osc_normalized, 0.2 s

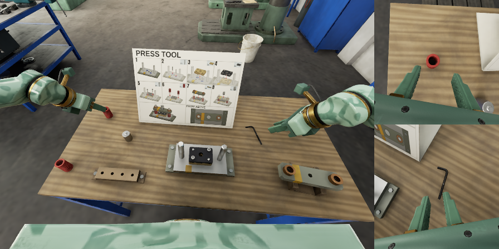R 425 -310 120, 35 27 -90, 61 -80 0, 24. L 536 368 103, 47 -15 -87, -31 -95 0, 56. Base. Head 0 54. Camera 123 0 552, 59 0 -81, 0 -100 0

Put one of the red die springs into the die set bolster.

[-0.055, -0.017, 0.098, 0.027, -0.060, 0.145, 0.57, 0.073, 0.025, -0.094, -0.001, -0.005, 0.029, -0.03, 0.000, 0.000, 0.000, 0.000, 0.000]
